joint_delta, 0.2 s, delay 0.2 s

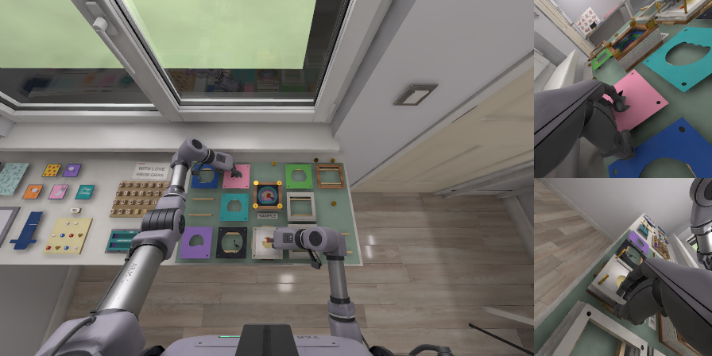R joints -23 -1 113 -141 88 88, 234 -57 40, 5 5 -100, -1 100 5, 13, tips 14 33 124, 22 61 125, 5 61 125, -12 43 56, -28 40 51. L joints 38 11 33 -135 82 70, 552 188 16, 0 0 -100, 4 100 0, 20, tips 15 -22 108, 23 -70 110, 5 -44 74, -11 -40 66, -27 -38 60. Torso joints 667. Base. Head 0 69. Camera 216 0 814, 36 0 -93, 0 -100 0

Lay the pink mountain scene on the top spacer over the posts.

R519517553516551551512t501494500i500506500m500505500r500498505l500499504 L500500499500499500497t500499500i500504498m500500497r500500497l500500497 B500500500 E499500
